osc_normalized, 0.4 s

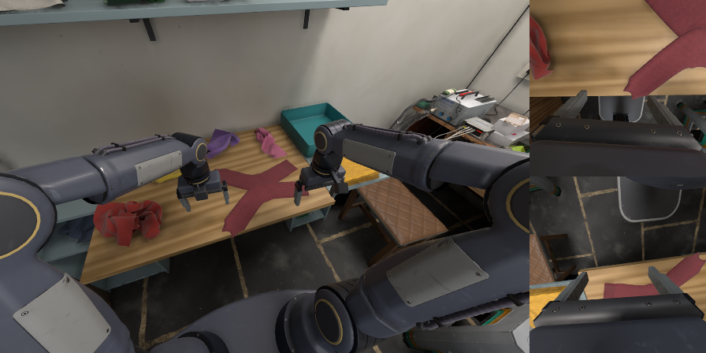R 352 -274 940, 0 0 -100, 0 100 0, 110. L 442 53 911, 0 0 -100, -4 -100 0, 110. Base. Camera 49 -23 1422, 65 -19 -73, -28 -96 0

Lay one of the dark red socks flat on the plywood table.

[-0.001, -0.002, 0.000, 0.000, 0.000, 0.000, -1.00, -0.149, 0.053, 0.001, 0.000, 0.001, -0.033, -1.00, 0.155, -0.101, 0.026]
